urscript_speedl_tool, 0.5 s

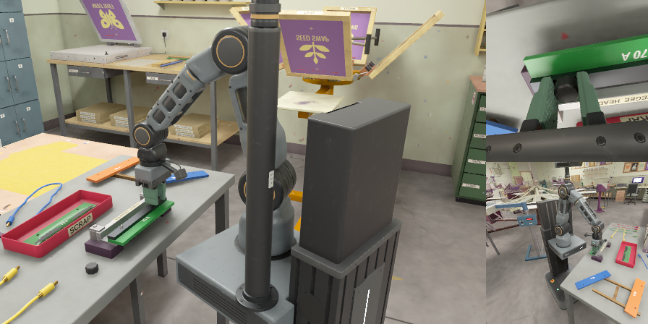R -239 518 1022, 0 100 -1, -39 -1 -92, 26. Base. Camera 586, 0 37 93, 100 -1 0

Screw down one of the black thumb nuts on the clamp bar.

speedl(in_tool([0.000, -0.001, 0.000, 0.01, 0.00, 2.05]), a=5)
rq_move(255)
set_base([0.000, 0.000, 0.000])
